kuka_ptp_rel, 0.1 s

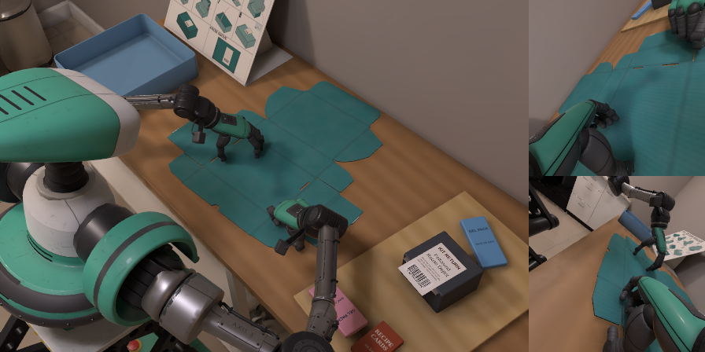R joints 47 74 -49 116 108 -54 -57, 428 -186 0, 2 14 -99, 16 98 14, 29, tips 16 17 107, 16 77 108, 6 44 74, -10 40 66, -22 39 60. L joints 64 44 -61 112 52 -64 22, 526 63 17, 1 -1 -100, -78 62 -2, 71, tips 15 -4 124, 21 -89 126, 4 -89 125, -12 -90 122, -28 -92 108. Torso joints 166. Base. Camera -132 -768 1157, 43 49 -76, 70 -71 -6

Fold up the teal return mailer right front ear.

R: PTP_REL {A1 0.05, A2 -0.12, A3 -0.04, A4 0.28, A5 -0.38, A6 0.17, A7 0.43}
R: GRIP(29.2)
L: PTP_REL {A1 0.02, A2 0.02, A3 0.01, A4 0.10, A5 -0.02, A6 -0.05, A7 0.06}
L: GRIP(70.1)
